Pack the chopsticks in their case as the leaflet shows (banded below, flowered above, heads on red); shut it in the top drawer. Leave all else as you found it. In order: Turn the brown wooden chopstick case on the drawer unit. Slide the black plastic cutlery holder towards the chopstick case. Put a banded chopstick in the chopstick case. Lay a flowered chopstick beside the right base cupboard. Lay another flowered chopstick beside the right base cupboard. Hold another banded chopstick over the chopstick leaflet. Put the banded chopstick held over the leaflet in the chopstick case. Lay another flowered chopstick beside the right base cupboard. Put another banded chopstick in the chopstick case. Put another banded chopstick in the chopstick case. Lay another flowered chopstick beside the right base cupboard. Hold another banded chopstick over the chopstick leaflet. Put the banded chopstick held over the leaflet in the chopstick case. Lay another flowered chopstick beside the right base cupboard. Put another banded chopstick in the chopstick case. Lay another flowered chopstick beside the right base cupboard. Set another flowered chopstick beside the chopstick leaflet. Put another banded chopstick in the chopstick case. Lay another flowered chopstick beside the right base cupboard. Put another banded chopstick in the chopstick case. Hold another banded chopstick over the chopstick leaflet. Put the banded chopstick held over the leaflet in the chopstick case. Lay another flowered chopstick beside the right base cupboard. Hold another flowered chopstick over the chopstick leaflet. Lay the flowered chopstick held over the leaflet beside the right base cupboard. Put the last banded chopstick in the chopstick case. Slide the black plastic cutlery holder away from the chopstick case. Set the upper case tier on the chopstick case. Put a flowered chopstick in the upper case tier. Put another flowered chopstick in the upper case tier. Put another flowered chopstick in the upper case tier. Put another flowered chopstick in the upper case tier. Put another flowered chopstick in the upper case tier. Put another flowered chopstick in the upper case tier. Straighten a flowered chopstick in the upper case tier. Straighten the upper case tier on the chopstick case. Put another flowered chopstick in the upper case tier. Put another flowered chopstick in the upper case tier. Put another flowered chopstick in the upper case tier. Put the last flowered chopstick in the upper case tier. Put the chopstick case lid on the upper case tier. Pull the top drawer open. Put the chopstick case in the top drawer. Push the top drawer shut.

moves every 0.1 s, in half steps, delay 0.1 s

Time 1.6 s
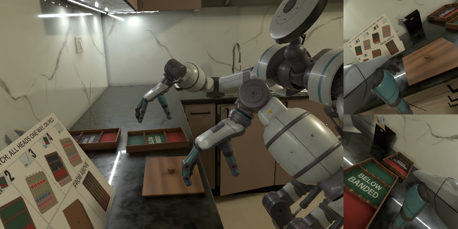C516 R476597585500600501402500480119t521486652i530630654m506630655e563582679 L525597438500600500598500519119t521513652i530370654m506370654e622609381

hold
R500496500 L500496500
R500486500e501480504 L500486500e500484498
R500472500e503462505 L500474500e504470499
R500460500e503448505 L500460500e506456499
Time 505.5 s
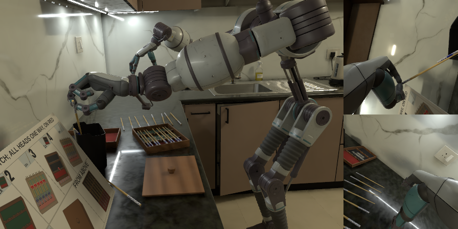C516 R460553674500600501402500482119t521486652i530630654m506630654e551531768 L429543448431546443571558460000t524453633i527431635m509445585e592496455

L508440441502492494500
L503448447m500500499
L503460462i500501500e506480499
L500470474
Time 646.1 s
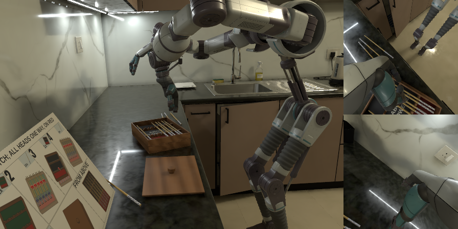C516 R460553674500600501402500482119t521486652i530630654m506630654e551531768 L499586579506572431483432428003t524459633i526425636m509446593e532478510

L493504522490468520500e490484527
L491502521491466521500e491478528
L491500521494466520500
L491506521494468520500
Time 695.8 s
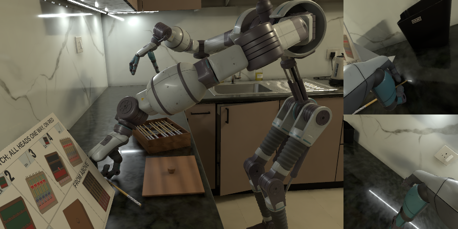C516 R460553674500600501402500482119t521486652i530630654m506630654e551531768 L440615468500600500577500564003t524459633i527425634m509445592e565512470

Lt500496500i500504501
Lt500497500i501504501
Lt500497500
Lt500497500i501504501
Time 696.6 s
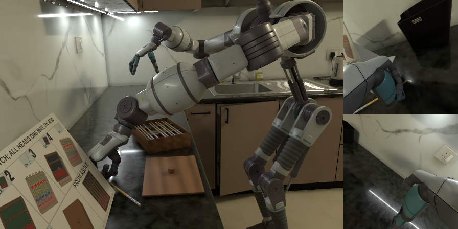C516 R460553674500600501402500482119t521486652i530630654m506630654e551531768 L440615468499600500577501564000t524451634i528433635m509445592e565512470

L502508501
Li500503499
Lm500500496
L501500503
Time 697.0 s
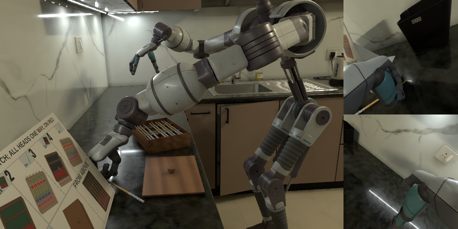C516 R460553674500600501402500482119t521486652i530630654m506630654e551531768 L440615468499600500577501564000t524451633i528432634m509445589e565512470

L500496504
L493492510m500500496
L486490517
L480492527500502500500
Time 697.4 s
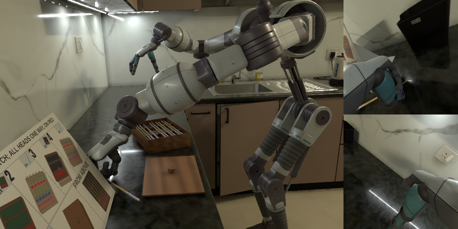C516 R460553674500600501402500482119t521486652i530630654m506630654e551531768 L439614469500600500577500564000t524451633i528433635m509445585e565512471

L478494534m500500498
L480496542500506500500e477494516
L483498548500508500500
L487498556500512500500
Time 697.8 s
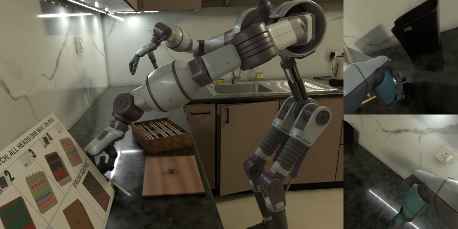C516 R460553674500600501402500482119t521486652i530630654m506630654e551531768 L435613476500600500578500563000t524450632i528433635m509445582e561511473

L496500562500516500500
L503498562500520500500e498494499
L509500563500522500500e502490497
L513502565500522500500e502494497
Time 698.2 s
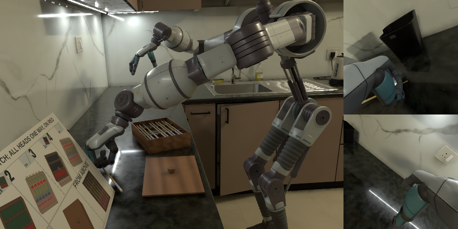C516 R460553674500600501402500482119t521486652i530630654m506630654e551531768 L434613488500600500584500554000t524450632i528434635m509445581e559510475

L513500565500522500500e501496498
L511502564501522498500e500496500
L510500566503520499500e499498502
L510502566503518499500e495498504
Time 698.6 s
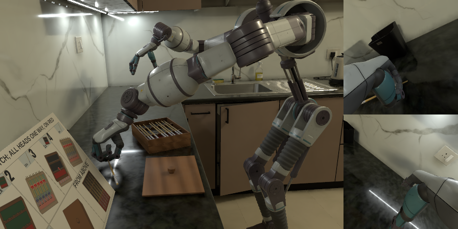C516 R460553674500600501402500482119t521486652i530630654m506630654e551531768 L436613501500600499592501540000t524450632i528434635m509445581e559509474

L509502560500518500500
L504506553500514500500
L499504545500510500500
L496504543503506499500
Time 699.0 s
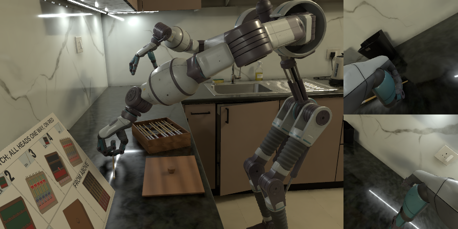C516 R460553674500600501402501482119t521486652i530630654m506630654e551531768 L438613514500600499596501528000t524450632i528434635m509445581e558509475

L498506539503506499500
L498506532500506500500e485498512
L498506525
L497502519500502500500
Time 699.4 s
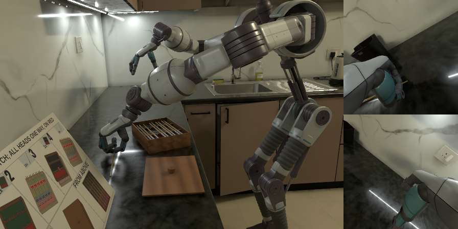C516 R460553674500600501402500482119t521486652i530630654m506630654e551531768 L438614522500600500597500524000t524450632i528434635m509445581e556510478

L497502515
L499500509500502500500
L500502504
hold
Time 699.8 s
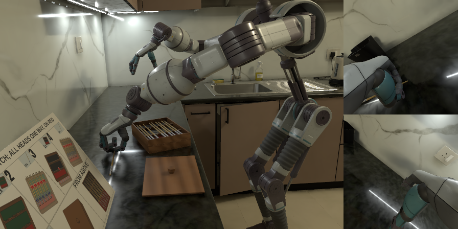C516 R460553674500600501402500482119t521486652i530630654m506630654e551531768 L437615525500600500597500522000t524450632i528434635m509445581e554510479

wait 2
Lt500499500
Lt501500500i500501500
Lt500501500i500499500
hold
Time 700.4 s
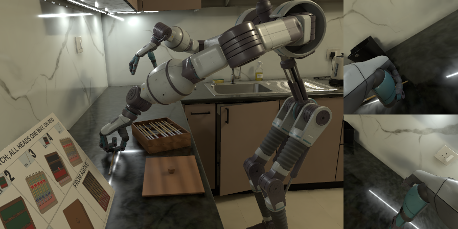C516 R460553674500600501402500482119t521486652i530630654m506630654e551531768 L437615525500600500598500522000t524450632i528434635m509445581e554510479

Lt500502500i500498500
Lt500502500i500498500
Lt500505500i499494500m500500501
Lt500506500i499494500m500501506
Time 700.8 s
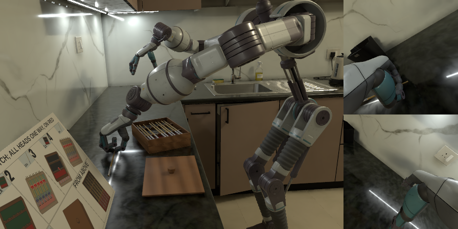C516 R460553674500600501402500482119t521486652i530630654m506630654e551531768 L437615525500600500598500522000t524452632i528432635m509445581e554510479

Lm500500507
Lt500503501m500500508
Lm500500506
hold
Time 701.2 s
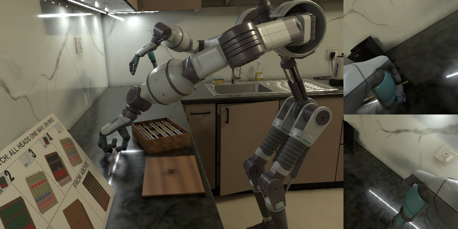C516 R460553674500600501402500482119t521486652i530630654m506630654e551531768 L437615525500600500598500522001t524457633i527426635m509446588e554510479

L500492500i500499500m500500502
L500478500
L500458500m500500501
L501444498e508468491
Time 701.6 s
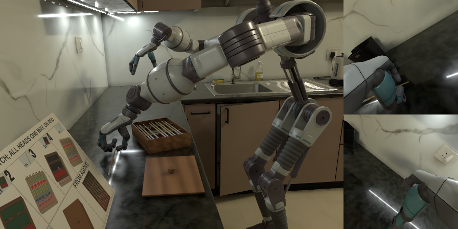C516 R460553674500600501402500482119t521486652i530630654m506630654e551531768 L437613525500600500598500522002t524458633i527425635m509446592e554510479

L504444476501502498500e518464483
L508458436500506496500e532468473
L513474403502508494500e542478465
L513482392502510497500e544484464
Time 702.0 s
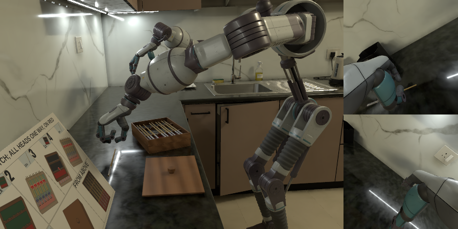C516 R460553674500600501402500482119t521486652i530630654m506630654e551531768 L438602520501600500598499520002t524458633i527425635m509446593e558503475

L514490390501510498500e546492466
L516500391500510500500e544500469
L514508402502508501500e538508475
L510510418501506503500e529510481
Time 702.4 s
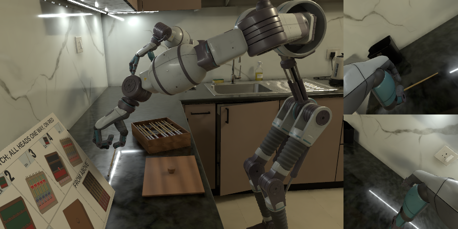C516 R460553674500600501402500482119t521486652i530630654m506630654e551531768 L441600497502600500599498513002t524458633i527425635m509446593e568501468

L509512439e520508487
L508512458499502502500
L502506471
L502504482
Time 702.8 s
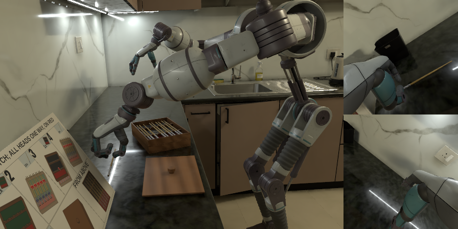C516 R460553674500600501402500482119t521486652i530630654m506630654e551531768 L443603484501600500599499510002t524458633i527425635m509446593e572503465

L501502491499500502500
hold
L500500500
hold
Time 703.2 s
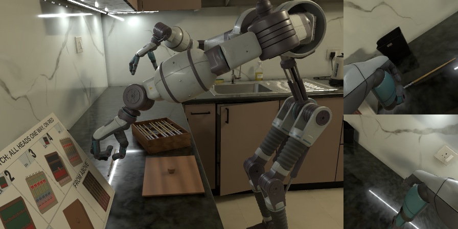C516 R460553674500600501402500482119t521486652i530630654m506630654e551531768 L443603481500600500600500510002t524458633i527425635m509446593e573504464

hold
L494522498500502500500t500502500i499498501
L489544498
L488552500500502500500i500499500
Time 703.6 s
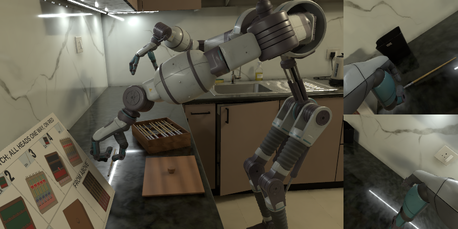C516 R460553674500600501402500482119t521486652i530630654m506630654e551531768 L442606481500600500600500509003t524459633i526424635m509446593e573504465

L489542498e482518512
L494528498e486510510
L498518499
L500512500
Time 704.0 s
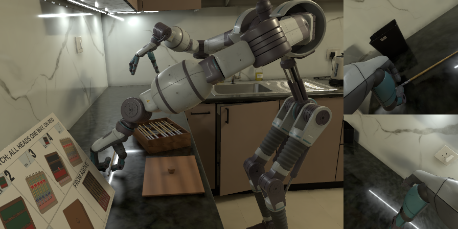C516 R460553674500600501402500482119t521486652i530630654m506630654e551531768 L440614481500600500600500509005t524460633i527424635m509446593e569509467

L502514501
L500510500
hold
Li499499501
hold
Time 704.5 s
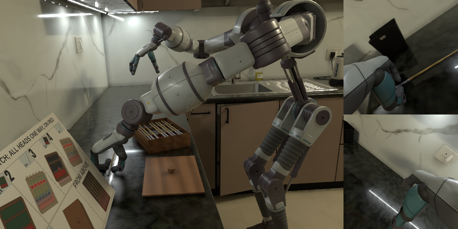C516 R460553674500600501402500482119t521486652i530630654m506630654e551531768 L440615481499600500600501509005t524460633i527424634m509446593e569510468

Lt501498500i500500501
Lt500495500i500504501
hold
Lt500496500
Lt500497500i500504501
Lt500497500i500504501
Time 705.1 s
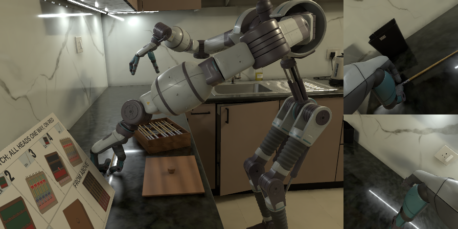C516 R460553674500600501402500482119t521486652i530630654m506630654e551531768 L440615481499600500600501509000t524455633i527428635m509446593e568510468

Lt500497500i500504501
Lt500496500i500504501
Lt500501500i500500501
Lt500499499i500501499m500500499
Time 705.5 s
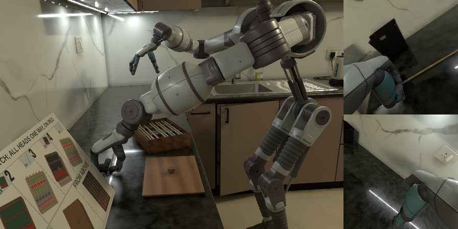C516 R460553674500600501402500482119t521486652i530630654m506630654e551531768 L440615481499600500600501509000t524453634i527431635m509446593e568510468

Lt501498498i501502498m500500496
hold
Li501503499m500500496
L503504499t500497499m500500496
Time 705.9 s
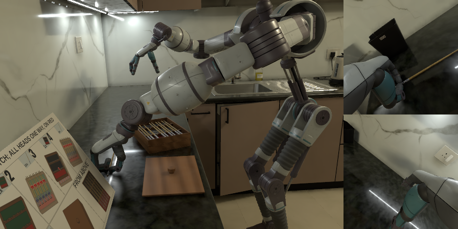C516 R460553674500600501402500482119t521486652i530630654m506630654e551531768 L440615481499600500600501509000t524453633i528431634m509446590e568510468

L503498499m500500496
L503490499501500498500i500503499m500500496
L501478498503500499500
L501468498507500500500m500500497
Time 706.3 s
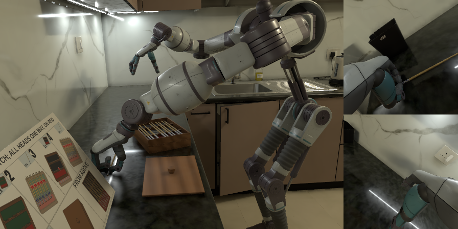C516 R460553674500600501402500482119t521486652i530630654m506630654e551531768 L440614481500600500600500509000t524452633i528431635m509446585e569510467

L501458498516500501500
L501450498521500501500m500499497
L510448507520500499500e524484485
L523452524519500493500
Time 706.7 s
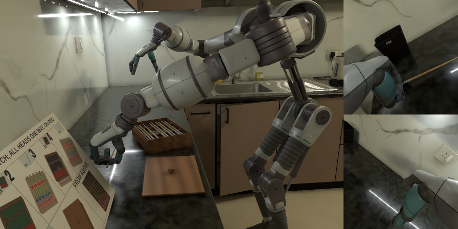C516 R460553674500600501402500482119t521486652i530630654m506630654e551531768 L441606481499600509600500509000t524452633i528432635m509446582e573508465

L536460544515496488500
L548468558507494485500
L555472569503492485500
L560476572500490486500e515462491
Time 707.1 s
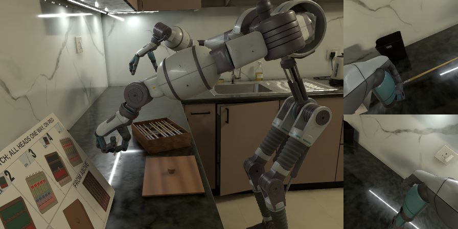C516 R460553674500600501402500482119t521486652i530630654m506630654e551531768 L448597489505598519599493511000t524452633i528432635m509445581e577503462

L563480576499488487500
L564482577497488491500
L567488577494486494500
L569490578494486498500e517486492
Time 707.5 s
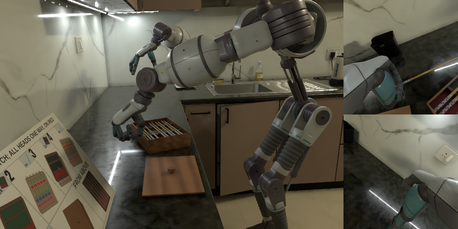C516 R460553674500600501402501482119t521486652i530630654m506630654e551531768 L461593504511598518597485519000t524452633i528432635m509445581e582497460

L568492580496484502500e521490490
L569494578498484506500e520500491
L569496578498482511500
L570500576500482514500
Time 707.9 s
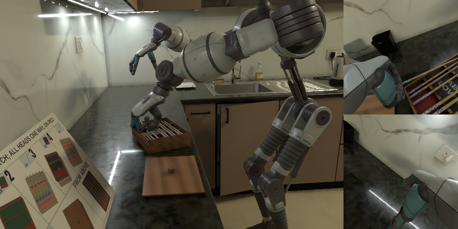C516 R460553674500600501402500482119t521486652i530630654m506630654e551531768 L475591520507598516595488530000t524452633i528432635m509445581e587495457

L564506570502484516500
L553506558504488517500e513522494
L532514535503492509500
L513518513
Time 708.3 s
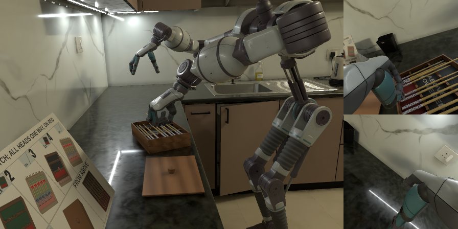C516 R460553674500600501402500482119t521486652i530630654m506630654e551531768 L487591534494598517591499541000t524452633i528432635m509445581e591500456

L501518503
L498512499
L498506499
hold
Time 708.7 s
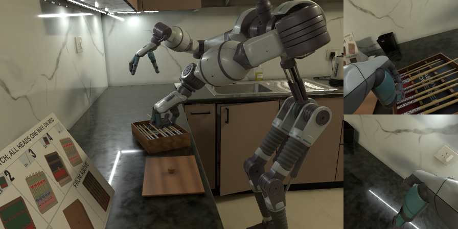C516 R460553674500600501402500482119t521486652i530630654m506630654e551531768 L489595536493598518590499543000t524452633i528432635m509445581e590502456

L500502500
hold
hold
hold
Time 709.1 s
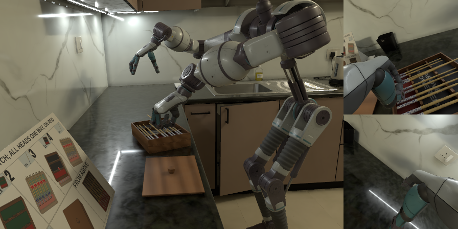C516 R460553674500600501402500482119t521486652i530630654m506630654e551531768 L489595536493598518591499543000t524452633i528432635m509445581e590502456

L487516494491502496500
L476532489484504495500
L477534492486504496500
L486524496492502497500
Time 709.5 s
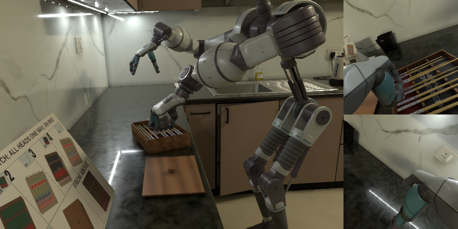C516 R460552674500600501402500482119t521486652i530630654m506630654e551531768 L487598535495599513591499541000t524452633i528432635m509445581e586502458

L497516498e486498507
L503512499e492500505
L502506501
hold
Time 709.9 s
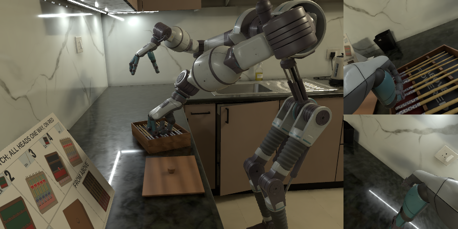C516 R460553674500600501402500482119t521486652i530630654m506630654e551531768 L485602534496600509591500540000t524452633i528432635m509445581e583503459

hold
hold
Lt500499500
Li500501500
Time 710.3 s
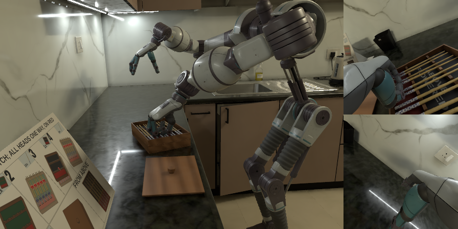C516 R460553674500600501402500482119t521486652i530630654m506630654e551531768 L485603534496599509591500541000t524452633i528432635m509445581e583503459

Lt500501500i500499500
hold
Lt500502500i500499500
Li500498500
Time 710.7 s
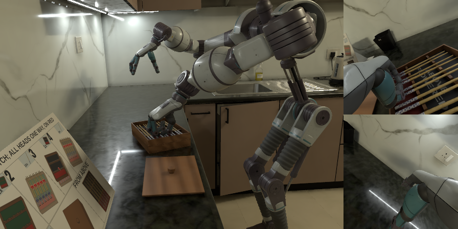C516 R460553674500600501402500482119t521486652i530630654m506630654e551531768 L485602534496599509591500540000t524452633i527431635m509445581e583503459

Lt500505500i499495500m500501505
Li499495500m500501508
Lm500501509
Lm500500507
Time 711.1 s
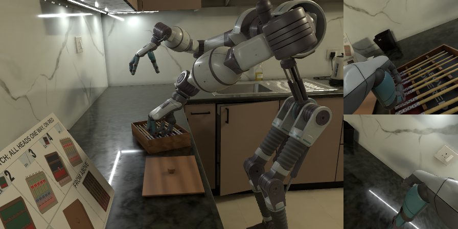C516 R460553674500600501402500482119t521486652i530630654m506630654e551531768 L485602534496599509591500540000t524456633i527427635m509446585e583503459

L500498500
L501486498m499499503
L501468498
L503448502
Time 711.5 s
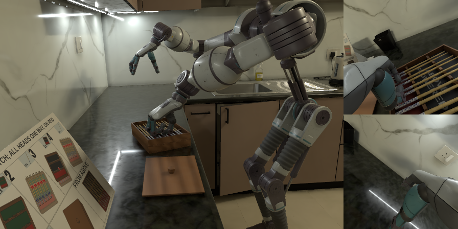C516 R460553674500600501402501482119t521486652i530630654m506630654e551531768 L485602534496599509591500540002t524458633i527425635m509446592e583503459

L508434505e513468494
L520432510
L527440513
L527456513
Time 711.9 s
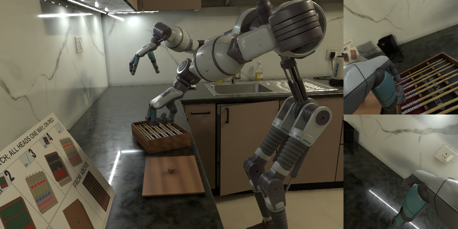C516 R460553674500600501402500482119t521486652i530630654m506630654e551531768 L487589535496599509591500541002t524458633i527425635m508445593e586497458

L519468508
L511482505
L507488504
hold
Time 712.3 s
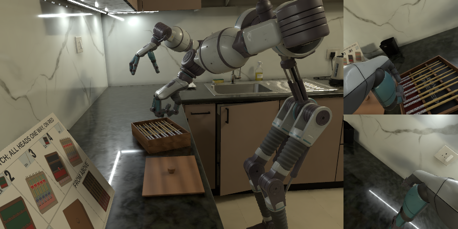C516 R460553674500600501402500482119t521486652i530630654m506630654e551531768 L492582537496599509591500541002t524458633i527425635m508445593e590495456

hold
hold
Lt500501502i500498503m500500501
Lt501510511i498487513m500499514
Lt501526519i499469519m499487538
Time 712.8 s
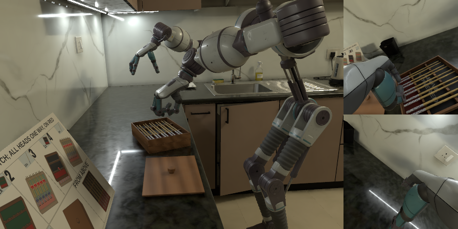C516 R460553674500600501402500482119t521486652i530630654m506630654e551531768 L492581537496600509591500540003t524459634i526424637m508445593e590495456

Lt500544518i502455515m498452556
Lt499541510i507459505m501429546
Lt498531501i507480500m502447525
Lt497515497i506491498m502470503
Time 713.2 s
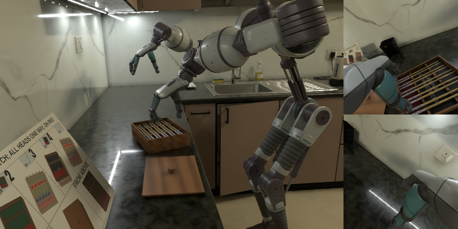C516 R460553674500600501402500482119t521486652i530630654m506630654e551531768 L492581537496600509591500540100t524504654i529375655m507392654e590495456

Lm501486499
hold
hold
hold
